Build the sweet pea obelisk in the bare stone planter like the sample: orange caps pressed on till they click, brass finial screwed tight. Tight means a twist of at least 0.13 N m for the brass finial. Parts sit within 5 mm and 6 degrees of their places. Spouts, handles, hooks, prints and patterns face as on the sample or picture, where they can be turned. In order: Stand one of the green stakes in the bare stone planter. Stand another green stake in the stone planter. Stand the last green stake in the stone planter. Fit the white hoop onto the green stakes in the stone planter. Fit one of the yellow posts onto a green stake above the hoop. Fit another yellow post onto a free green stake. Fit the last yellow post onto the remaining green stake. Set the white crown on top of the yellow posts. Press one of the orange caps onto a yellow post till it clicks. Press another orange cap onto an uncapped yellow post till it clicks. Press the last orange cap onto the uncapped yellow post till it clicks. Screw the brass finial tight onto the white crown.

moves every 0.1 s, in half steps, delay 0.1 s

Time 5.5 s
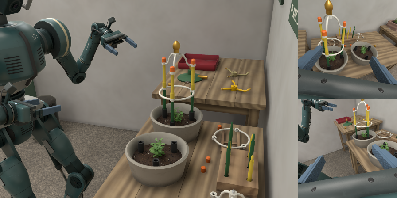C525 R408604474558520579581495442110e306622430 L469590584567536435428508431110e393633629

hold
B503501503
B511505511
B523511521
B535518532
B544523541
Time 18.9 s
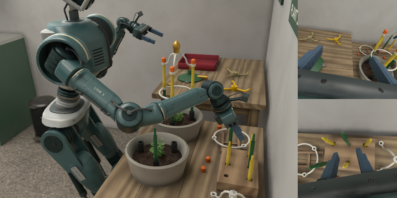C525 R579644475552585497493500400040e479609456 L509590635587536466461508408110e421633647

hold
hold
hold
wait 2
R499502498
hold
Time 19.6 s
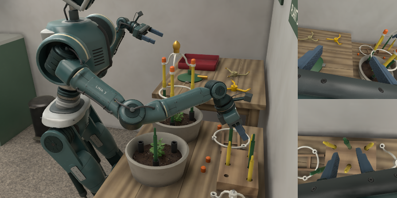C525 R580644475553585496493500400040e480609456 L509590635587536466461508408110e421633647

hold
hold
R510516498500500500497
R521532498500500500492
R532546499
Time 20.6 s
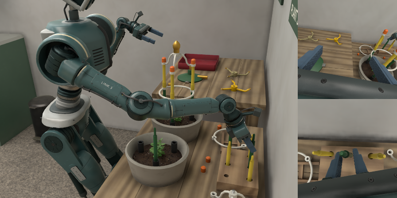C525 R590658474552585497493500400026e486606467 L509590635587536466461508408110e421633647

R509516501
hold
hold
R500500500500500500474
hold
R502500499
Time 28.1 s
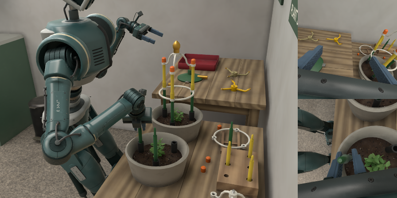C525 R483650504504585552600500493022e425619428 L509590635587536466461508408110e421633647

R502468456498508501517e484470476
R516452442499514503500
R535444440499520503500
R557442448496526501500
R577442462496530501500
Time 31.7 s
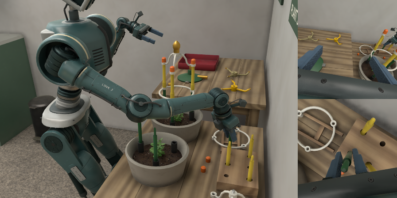C525 R577662499535592516544499410025e485610470 L509590635587536466461508408110e421633647

R502500499500500500475
hold
hold
R500502500
hold
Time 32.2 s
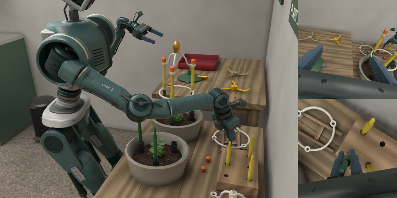C525 R577662499535592516544499410013e485610471 L509590635587536466461508408110e421633647

hold
R500478500
R500454500e500494494
R500440500
R494442502
R477440500502502499500
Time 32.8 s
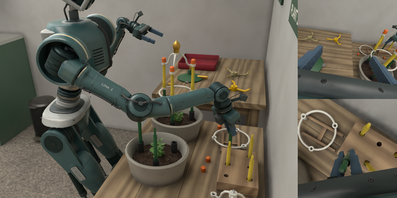C525 R577653499535592516544499410013e485608468 L509590635587536466461508408110e421633647

R454438503
R430440501500504500500
R416444500501506502500
R408452499501506502500
R403458499501508502500e458524458
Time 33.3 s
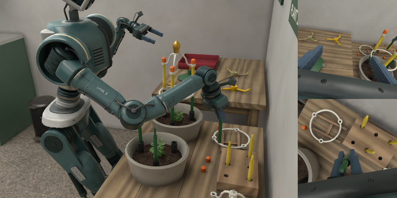C525 R561637499536592516541500409013e477612455 L509590635587536466461508408110e421633647

R399466498501508502500e456524463
R399470498501508502500e455518462
R398474496501508502500e458500447
R396478497501508502500e461484438
R399482498e462480442
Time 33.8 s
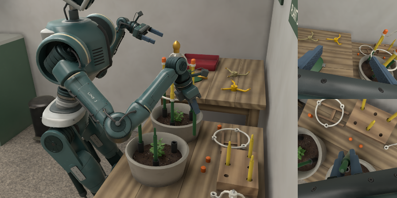C525 R534629498537592513534500406013e466614443 L509590635587536466461508408110e421633647

R406484500501504502500e466478451
R423488502e473476459
R448492503e483482472
R474496504
hold
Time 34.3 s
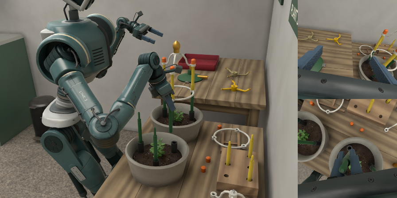C525 R514625498537592512531500405013e460609434 L509590635587536466461508408110e421633647

R498500501
hold
R502502499
R514516503
R526532507
R529552508498500501500
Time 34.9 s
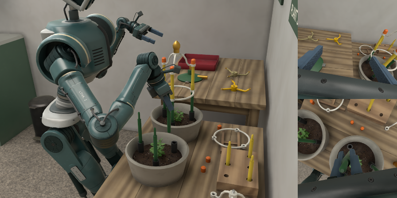C525 R515627499536592512531500405013e460611435 L508590635587536466461508408110e421633647

R522562507
R512550504
R503530501
R500522500
R500524500
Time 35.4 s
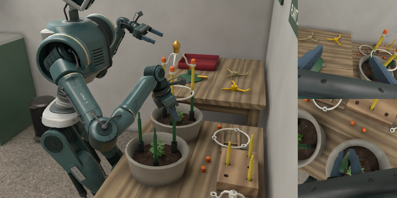C525 R519639500536592511531500405013e458614436 L509590635587536466461508408110e421633647

R500528500
R499538498
R499546498
R499546498
R500540500
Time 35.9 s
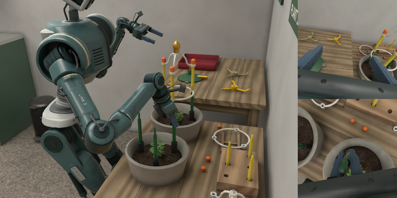C525 R519647500537592512531500405013e455617436 L508590635587536466461508408110e421633647

R500532500
R500520500
R499518498
hold
hold
R500510500
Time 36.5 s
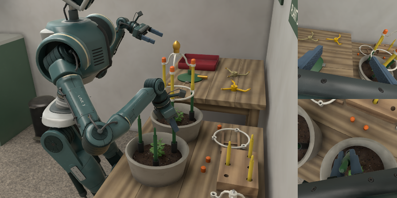C525 R519650500537592512531500405013e454618436 L508590635587535466461508408110e421633647

R499506498499500503510
R499504498499500503509
R500502500
hold
R497496499500500500506
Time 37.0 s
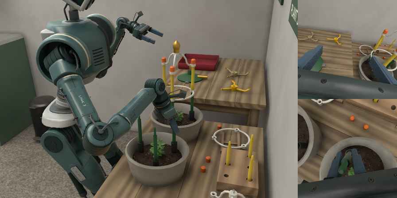C525 R519651500536593511531499405022e454618436 L509590635587536466461508408110e421633647

R484484493
R469468486500500500514
R458454475
R458448465
R469456454
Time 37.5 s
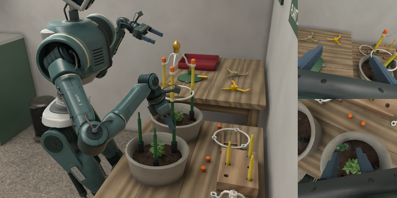C525 R513643496536593511531499405041e451615432 L509590635587536466461508408110e421633647

R487468445
R508482433
R527492425
R542504420
R554512417
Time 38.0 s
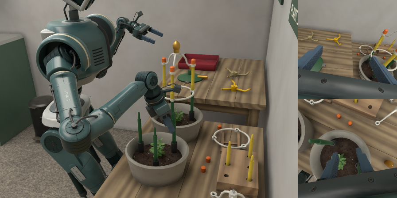C525 R515637477535593512531500405041e441604421 L509590635587536466461508408110e421633647

R558514418
R561510419
R564512422
R566516425
R564518428
